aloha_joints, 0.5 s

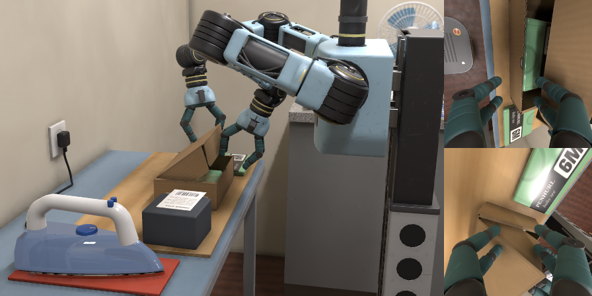R joints 110 41 -112 102 -61 78 29, 429 -126 133, -20 16 -97, -90 -43 11, 52, tips 18 -34 131, 19 33 131, -19 34 131, -19 -35 131. L joints 114 -1 -107 122 -101 77 126, 328 -51 102, 44 1 -90, 90 3 44, 52, tips 19 35 131, 19 -34 131, -19 -34 131, -19 34 131. Torso joints 690. Base. Camera 55 1426 561, 20 -94 -28, -98 -21 0
[1.989, -0.010, -1.876, 2.128, -1.760, 1.344, 2.193, 0.47, 0.019, 0.035, 0.131, 0.019, -0.034, 0.131, -0.019, -0.034, 0.131, -0.019, 0.034, 0.131, 1.926, 0.719, -1.950, 1.781, -1.070, 1.364, 0.504, 0.46, 0.018, -0.034, 0.131, 0.019, 0.033, 0.131, -0.019, 0.034, 0.131, -0.019, -0.035, 0.131, 0.690, 0.000, 0.000, 0.000]

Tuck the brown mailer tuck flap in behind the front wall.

[1.972, -0.027, -1.901, 2.140, -1.793, 1.334, 2.222, 0.49, 0.019, 0.037, 0.131, 0.019, -0.034, 0.131, -0.019, -0.035, 0.131, -0.019, 0.039, 0.131, 1.913, 0.725, -1.966, 1.815, -1.090, 1.341, 0.526, 0.47, 0.019, -0.035, 0.131, 0.019, 0.034, 0.130, -0.019, 0.033, 0.131, -0.019, -0.031, 0.132, 0.690, 0.000, 0.000, 0.000]
